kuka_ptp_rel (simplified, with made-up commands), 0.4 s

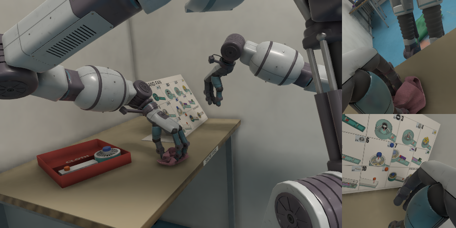R joints 49 30 -47 122 20 -91 46, 613 -36 159, 1 0 -100, 99 17 1, 32, tips 22 32 153, 30 84 155, 6 84 154. L joints 59 61 -73 112 101 -71 -91, 418 220 22, -2 -4 -100, 64 76 -4, 37, tips 21 -29 153, 30 -86 154, 6 -86 155. Torso joints 524. Base. Camera -432 378 358, 96 -20 -21, -22 -97 -8

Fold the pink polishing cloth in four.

L: PTP_REL {A1 -0.02, A2 -0.08, A3 -0.07, A4 0.43, A5 -0.71, A6 0.23, A7 0.64}
L: GRIP(41.9)
L: SET_thumb({thumb_x -0.5, thumb_y 3.1, thumb_z 0.0})
L: SET_index({index_x 0.0, index_y -2.9, index_z 0.0})
L: SET_middle({middle_x 0.0, middle_y -2.9, middle_z 0.0})
